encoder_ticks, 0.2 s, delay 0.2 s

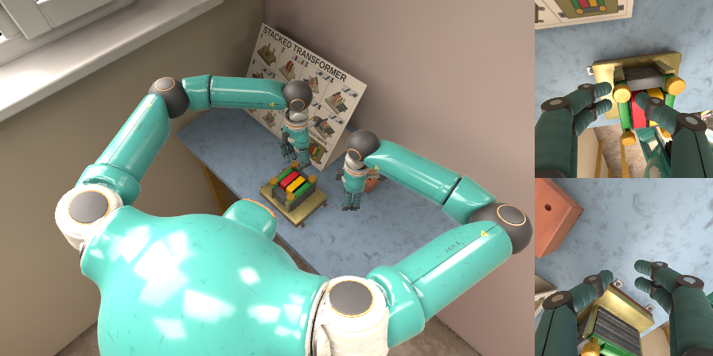R joints 74 60 -70 114 -97 85 49, 402 -178 76, -1 0 -100, -94 -34 1, 25, tips 0 -22 145, 12 21 147, -12 20 146. L joints 92 30 -76 83 -85 86 -54, 444 -8 114, -11 -3 -99, -58 -81 9, 27, tips 0 22 145, 12 -22 146, -12 -22 146. Torso joints 485. Base. Camera -96 -183 916, 48 24 -84, 37 -93 -6
2895,2727,1255,3342,944,3014,2610,25,0,-22,145,12,21,147,-12,20,146,3098,2388,1183,2994,1086,3029,1432,27,0,22,145,12,-22,146,-12,-22,146,485,0,0,2048

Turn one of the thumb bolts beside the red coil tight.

2895,2726,1255,3342,944,3014,2610,25,0,-22,145,12,20,147,-12,21,146,3110,2386,1167,2982,1101,3019,2041,27,0,23,145,12,-22,146,-12,-21,146,485,0,0,2048
